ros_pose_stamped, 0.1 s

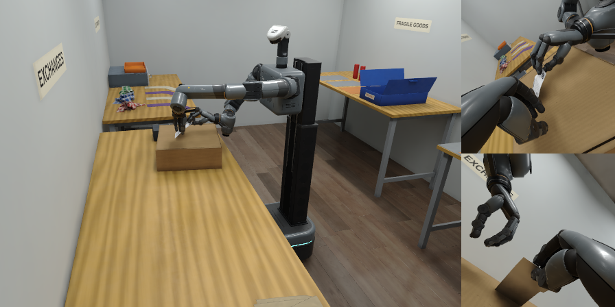R 582 7 206, 88 -9 -46, 46 -6 89, 0, tips 17 42 122, 24 53 124, 6 53 124, -12 46 119. L 648 123 205, -1 -7 -100, 10 99 -7, 15, tips 17 -31 123, 25 -62 125, 6 -62 124, -14 -63 121. Base. Camera 899 1868 860, -26 -87 -41, -96 28 1
right_pose: {position: {x: 0.5824, y: 0.0065, z: 0.2062}, orientation: {x: 0.638, y: 0.569, z: 0.348, w: 0.384}}
right_gripper: {position: 0.0000}
right_thumb: {thumb_x: 0.0168, thumb_y: 0.0422, thumb_z: 0.1216}
right_index: {index_x: 0.0240, index_y: 0.0530, index_z: 0.1235}
right_middle: {middle_x: 0.0056, middle_y: 0.0530, middle_z: 0.1235}
right_ring: {ring_x: -0.0125, ring_y: 0.0458, ring_z: 0.1191}
left_pose: {position: {x: 0.6481, y: 0.1231, z: 0.2054}, orientation: {x: -0.049, y: -0.998, z: 0.036, w: 0.004}}
left_gripper: {position: 0.0146}
left_thumb: {thumb_x: 0.0166, thumb_y: -0.0310, thumb_z: 0.1231}
left_index: {index_x: 0.0249, index_y: -0.0622, index_z: 0.1246}
left_middle: {middle_x: 0.0056, middle_y: -0.0622, middle_z: 0.1245}
left_ring: {ring_x: -0.0140, ring_y: -0.0626, ring_z: 0.1207}
base: {forward: 0.0000, left: 0.0000, turn_left: 0.000}

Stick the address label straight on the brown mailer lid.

right_pose: {position: {x: 0.5782, y: 0.0071, z: 0.1996}, orientation: {x: 0.645, y: 0.575, z: 0.338, w: 0.373}}
right_thumb: {thumb_x: 0.0209, thumb_y: 0.0634, thumb_z: 0.1116}
right_index: {index_x: 0.0231, index_y: 0.0351, index_z: 0.1145}
right_middle: {middle_x: 0.0056, middle_y: 0.0392, middle_z: 0.1147}
right_ring: {ring_x: -0.0121, ring_y: 0.0459, ring_z: 0.1183}
left_pose: {position: {x: 0.6477, y: 0.1231, z: 0.2058}, orientation: {x: -0.049, y: -0.998, z: 0.036, w: 0.004}}
left_gripper: {position: 0.0144}
left_thumb: {thumb_x: 0.0169, thumb_y: -0.0308, thumb_z: 0.1235}
left_index: {index_x: 0.0248, index_y: -0.0624, index_z: 0.1246}
left_middle: {middle_x: 0.0056, middle_y: -0.0614, middle_z: 0.1246}
left_ring: {ring_x: -0.0144, ring_y: -0.0627, ring_z: 0.1205}
